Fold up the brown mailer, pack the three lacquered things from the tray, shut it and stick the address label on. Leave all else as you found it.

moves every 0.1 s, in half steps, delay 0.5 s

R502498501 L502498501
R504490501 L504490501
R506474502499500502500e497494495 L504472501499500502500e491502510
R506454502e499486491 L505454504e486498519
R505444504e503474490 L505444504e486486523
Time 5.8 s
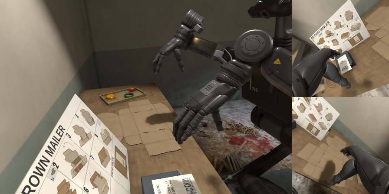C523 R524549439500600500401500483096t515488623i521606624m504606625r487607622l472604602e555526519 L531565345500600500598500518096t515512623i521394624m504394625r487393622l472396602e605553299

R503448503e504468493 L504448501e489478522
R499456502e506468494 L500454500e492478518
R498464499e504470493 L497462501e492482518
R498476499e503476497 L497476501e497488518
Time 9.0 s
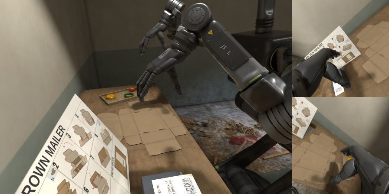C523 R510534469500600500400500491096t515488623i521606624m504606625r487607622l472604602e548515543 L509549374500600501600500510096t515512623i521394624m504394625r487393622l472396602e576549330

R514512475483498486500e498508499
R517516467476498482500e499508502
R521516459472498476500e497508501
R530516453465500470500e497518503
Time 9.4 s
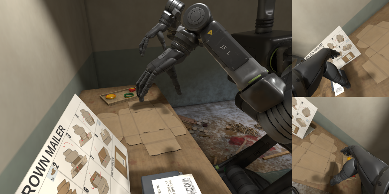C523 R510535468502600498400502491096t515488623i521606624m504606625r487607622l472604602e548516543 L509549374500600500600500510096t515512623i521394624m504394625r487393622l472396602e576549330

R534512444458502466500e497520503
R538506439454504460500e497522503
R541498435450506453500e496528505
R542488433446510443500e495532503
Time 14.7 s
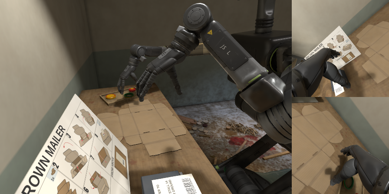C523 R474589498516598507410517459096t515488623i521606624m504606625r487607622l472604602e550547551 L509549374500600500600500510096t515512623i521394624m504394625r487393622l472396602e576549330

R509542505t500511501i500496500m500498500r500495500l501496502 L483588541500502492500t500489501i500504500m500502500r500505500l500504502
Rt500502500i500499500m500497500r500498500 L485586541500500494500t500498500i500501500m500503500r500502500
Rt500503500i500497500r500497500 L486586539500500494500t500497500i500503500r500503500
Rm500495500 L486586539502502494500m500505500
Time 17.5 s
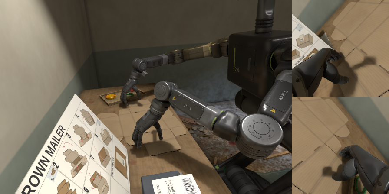C523 R475612498516598507410517460072t515503625i521590626m504590625r488592622l473593608e552556551 L499612399517598501598483507073t515497625i521410626m504409625r488408622l472407608e571574346

R565506508501512496500i501498500 L527504502501510498500
R565506508501512496500i501497500 L527504502499512496500
R565506508501510496500m500498501 L525504500499512496500i501502500m500501500
R565506508501510496500i500498500 L525504500501512498500
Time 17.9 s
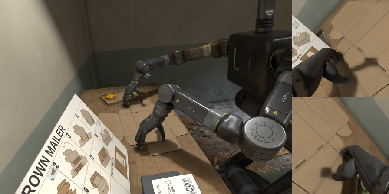C523 R481612498515599506409516462074t515503625i521592625m504592625r488592622l473593608e556557555 L503612400516599501599484505074t515497625i521408625m504409625r488409622l472407608e573575345

R561502507501510496500m500497501 L523500501501510498500i501503500
R537484508502508494500 L513482498i500503500m500501500
R511466506502502494500m500497500 L504462499500506500500t500500499i500504500m500504500r500503500l501502501
R497464489499494497500m500499500 L514454523503514516500t500494499i499508500m500508500r500508500l501508501
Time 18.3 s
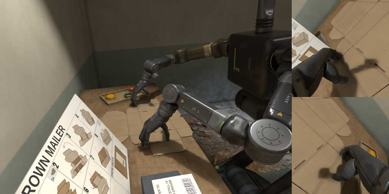C523 R492612499515599505406515469073t515503625i522591625m504593625r488592622l473593608e563557562 L507612401516599499599483497074t515497625i521408625m504409625r488409622l472407608e576575342

R499482470496484499500i500501500m500501500 L536466551509524530500t500489500i500512500m500512500r500512500l500511501
R504494461494480500500 L551474564513530540500t500487500i500513500m500512500r500512500l500512500
R504498459493480502500 L555478565512532542500t500488500i500512500m500512500r500512500l500512500
R504498459493480502500e485500487 L557482564514530542500t500490500i500505500m500505500r500505500l500505500
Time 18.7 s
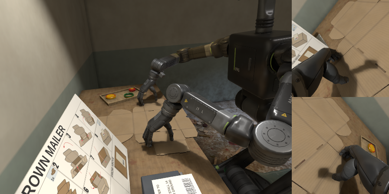C523 R499608501517599505405517474071t515503625i521589625m504589626r488592622l473593608e566556565 L510608401515599498598485491070t515497624i521412625m504412625r488410622l472408608e577574341

R502498459494480500500 L561486565517530541500t500498500i500504500m500505500r500505500l500505500
R500498460494480500500 L566494563517530541500t500498500r500503500
R502498459494482500500 L571500562519530540500t500498500m500501500l500502500
R502498461496482501500 L578508560523528539500t501486497i500507498m500503499
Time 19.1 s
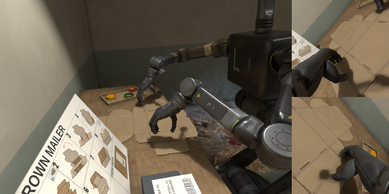C523 R500608493516599503410516460072t515503625i521590625m504591626r488592622l473593608e564556563 L518603414488599506595513470039t515482624i521428625m504427625r488426622l473425609e583577337

R504498459495480503500 L582516559528526538500t500499500i500501500m500500501
R502498461493480502500 L585522558528526536500t500492498i500504499m500503499
R504498461494480500500 L585524556528526538500t499505501i500496501m500499500
R502498461494480500500 L583526555528526538500
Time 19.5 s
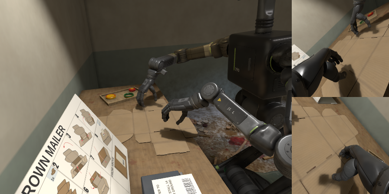C523 R500608485516599501416514448072t515503625i521590625m504591626r488592622l473593608e561557560 L530601428463590523579543456033t515478624i521431625m504429625r488429622l473427609e595584335

R502500459494480500500 L577528554527526536500
R502500461494482500500 L551522533516518522500
R502500461493480502500
R499500462493480502500 L502500501
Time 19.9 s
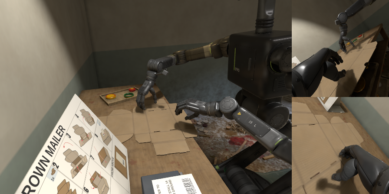C523 R500608476515599499424511436072t515503625i521590625m504591626r488592622l473593608e558558556 L547605441448571547555570455027t515473623i521432625m504431625r488429622l473427609e617595336

R500500460494480500500 L498500499
R500498460494480500500
R502498461494480500500
R502500461494482500500
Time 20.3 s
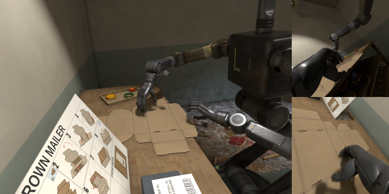C523 R500608468515599497434507425072t515503625i521590625m504591626r488592622l473593608e555560552 L555608447444559559540581457031t515476624i521430625m504430625r488429622l473427609e637603345

R501500465496484501500e487502475
R501504469496484501500e488502477
R502508473496486501500
R503518484497492501500
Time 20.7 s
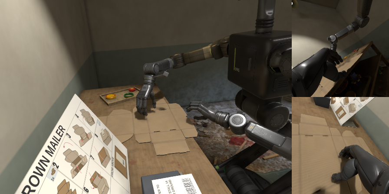C523 R500608461515599495444504417072t515503625i521590625m504591626r488592622l473593608e552562546 L555608447445559559540581457031t515476624i521430625m504430625r488429622l473427609e637603345

R500520492
R501520498
R500520500
R499518502
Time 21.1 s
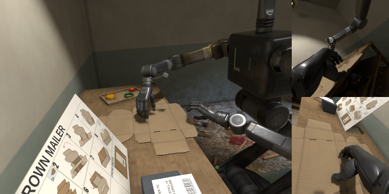C523 R501609454516598493454501411072t515503625i521590625m504591626r488592622l473593608e549563542 L555608447445559559540581457031t515476624i521430625m504430625r488429622l473427609e637602345

R501520503m500501500
hold
Rm499502501
hold
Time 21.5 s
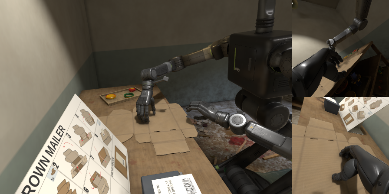C523 R500613453515599493455500411072t515503625i521590625m504590625r488592622l473593608e549565540 L555608447445559559540581457031t515476624i521430625m504430625r488429622l473427609e637602345

Rm499503502
Rt500499499
Rm499504502
hold
L496500501
Rm498505502
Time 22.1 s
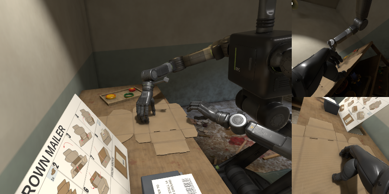C523 R500613453514599491455499411072t515503625i521590625m505589624r488592622l473593608e550566540 L555608447444559559540581457031t515476624i521430625m504430625r488429622l473427609e637602345

Rt500501501m498505503
Rm498506503
R501518504
hold
R501522504m499507502 L496510499
R501524503 L492530498500498500500
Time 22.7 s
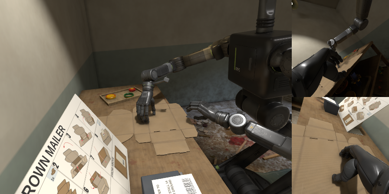C523 R500613453513599491455498411072t515503625i521590625m504589625r488592622l473593608e550566541 L555608447444559559540581457031t515476624i521430625m504430625r488429622l473427609e636603345

R501528503 L486540498
R501532503m498508502 L473534498
R501534504t500500499 L459520496
Rm498509502 L451510495
Rm498510502 L456490499496494492500
R503534505t499501500 L472466504488484484500e408474459
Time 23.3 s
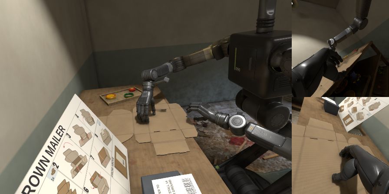C523 R500613453513599491455497411072t515503625i521590625m504589625r488592622l473593608e550566541 L554613447444559558540581457031t515476624i521430625m504430625r488429622l473427609e640604349

Rm498511502 L482454503481478473500e387466458
Rm498512502 L481456500479472468500t500498500e387476486
Rt499501501 L478464504476472463500t500496500e395494521
Rt499502501 L474466504477472461500t499495500e400506550
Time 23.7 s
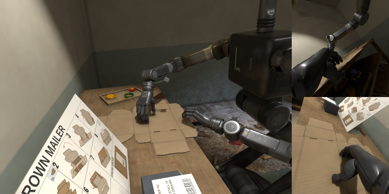C523 R500613453513599490455497411073t516502624i521590625m504588625r488592622l473593608e550567541 L546615447444560557542580457032t515477624i521430625m504430625r488429622l473427609e632605349

Rm498512501 L470468503479472460500t499493499e401510568
Rm498513501 L466470502482470459500t499492499e404506579
L460472500486470458500t500492499e409500584
L454476498488470457500t500492499
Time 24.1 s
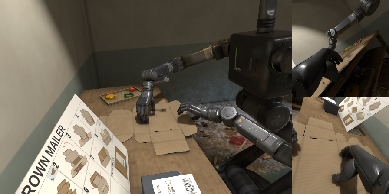C523 R500613453514599492455499411073t515502624i521590625m504589626r488592622l473593608e549566540 L543608446450578538565563457036t516481625i521430625m504430625r488429622l473427609e611601345

Rm498513501 L453484496492470458500
L450488493494468458500t500492499
Rt498501500 L446492491497468463500e442478557
L440498492499472470500t500491499e446468531
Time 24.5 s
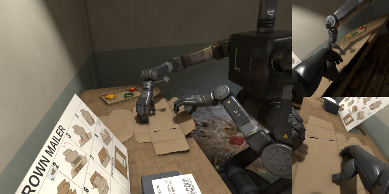C523 R500613453514599492455499411072t515503624i521590625m504590625r488592622l473593608e549566540 L538603446469593518587536467034t515479624i521430625m504430625r488429622l473427609e592602360

Rm497513500 L436506490502482482500t500490499e459470510
L438512491502490492500e479480502
L444520493t501489498
L452526493
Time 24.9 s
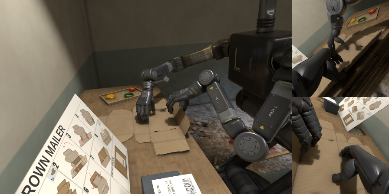C523 R500613453514599492455499411072t515503624i521590625m504590625r488592622l473593608e550566540 L532601444491599511598511483034t515479625i521430625m504430625r488429622l473427609e579599373

Rm498513502 L464526495
hold
Rt498500500
Rt499499500 Lt500488498
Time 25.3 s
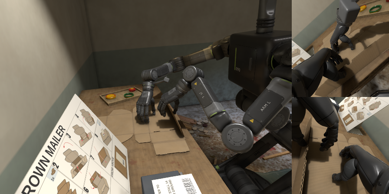C523 R500613453513599491455498411072t515504624i521590625m504591624r488592622l473593608e550566541 L520603443501599510600499494032t515477625i521430625m504430625r488429622l473427609e573595374

L501502498
L521486500t500487498
Rm499513502 L541478502499502502500t500488498
Rt498499500 L555480505499504502500
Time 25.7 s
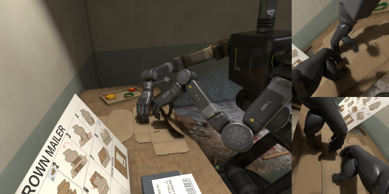C523 R501613453513599491455498411072t515504624i521590625m503591625r488592622l473593608e550566540 L517605443501599510600499494034t515479625i521430625m504430625r488429622l473427609e573595374

L558498503t500496499
L552522500503498499500t501500500
Rm498514502 L539530497t500503500
L518520497t500504500
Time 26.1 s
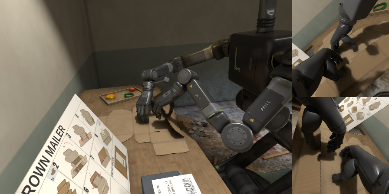C523 R500613453513599491455498411072t515503624i521590625m504590625r488592622l473593608e550566541 L522603443501600510600500494025t515470624i521430625m504430625r488429622l473427609e573595374

Lt500506501
Lt500506501
hold
Rt497498500
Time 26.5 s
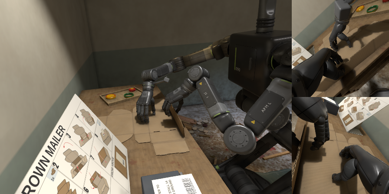C523 R500613453513599491454498411072t515503624i521590625m504590625r488592622l473593608e550566541 L532604443500600510600500494023t516468623i521430625m504430625r488429622l473427609e579599373

hold
L495502496500498500500
Rm498515502
hold
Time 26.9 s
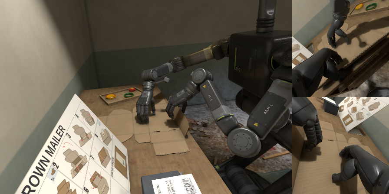C523 R500613453513599490454497411072t515503624i521590625m504590625r488592622l473593608e550566541 L533605443501599510600500494030t515475624i521430625m504430625r488429622l473427609e579599373

hold
L495502496t500496500i500505500m500504500r500505500l500505500
R501532503t497495499i500503500m498518500r500503500l500502499 L493502496
R501518504t497493499m498519500 Lt500501500i500505500m500504500r500505500l500505500
